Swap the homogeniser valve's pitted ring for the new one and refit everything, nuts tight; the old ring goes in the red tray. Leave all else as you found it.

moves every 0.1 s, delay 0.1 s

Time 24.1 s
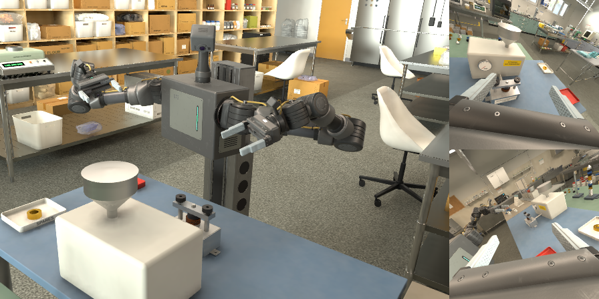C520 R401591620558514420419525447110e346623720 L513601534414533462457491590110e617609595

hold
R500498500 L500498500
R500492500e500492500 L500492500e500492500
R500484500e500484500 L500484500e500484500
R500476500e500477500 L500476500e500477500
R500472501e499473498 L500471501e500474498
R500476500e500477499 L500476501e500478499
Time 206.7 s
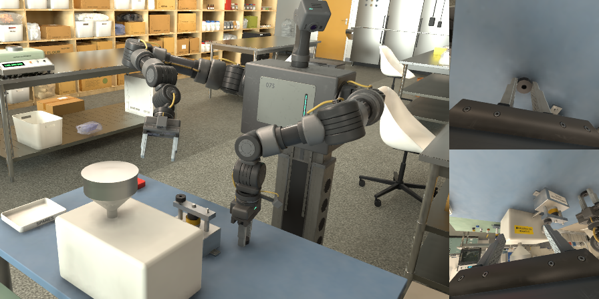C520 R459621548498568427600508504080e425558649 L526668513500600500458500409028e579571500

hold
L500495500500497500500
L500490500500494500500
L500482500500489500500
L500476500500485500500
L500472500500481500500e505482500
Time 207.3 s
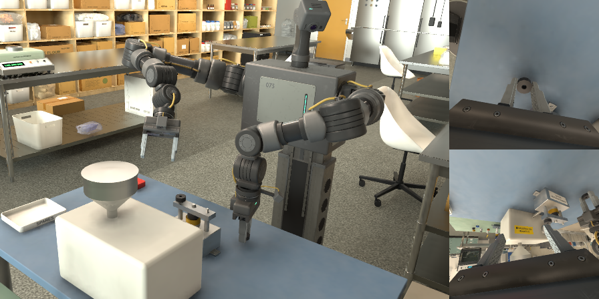C520 R459621548498568427600508504080e425558649 L526664513500600500468500405028e580569499

L500471500500480500500e505479501
L501471500500480500500e503477503
L501470500500480500500e504474504
L500471500500480500500e504475504
L500471500501480500500e504475505
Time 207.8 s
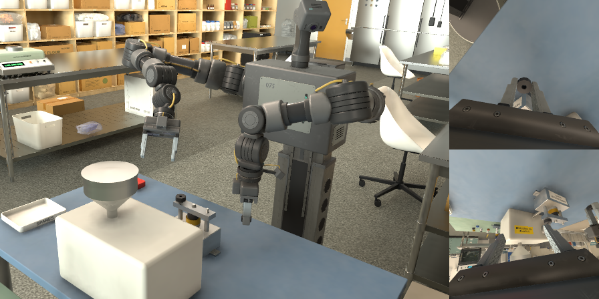C520 R459621548498568427600508504080e425558649 L526649513500600500501500400028e582559500

L499472500501480500500e502475507
L498474499500480500500e501479507
L495478498500480499500e498486506
L492481497500480500500e497490505
L490485497500480500500e494489507
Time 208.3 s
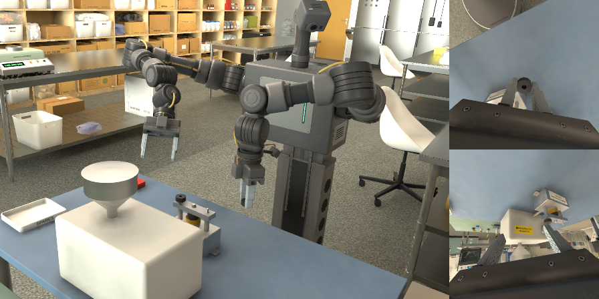C520 R459620549498568427600508504080e425558649 L525637512500600501535501406028e583548503

L488487496500480500500e491488510
L487490495500480500500e489491510
L484492494500480500500
L483495494500480500500
L481498494500480500500
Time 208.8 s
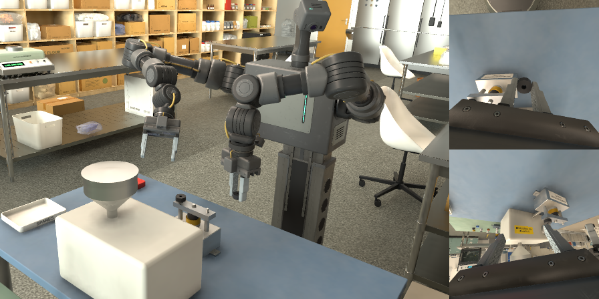C520 R459620549498568427600508504080e425558649 L518631510500600500565500424028e579544507

L481500493500480500500
L480500493500480500500
L480500493500480500500
L479501493499480500500
L479501492499481500500
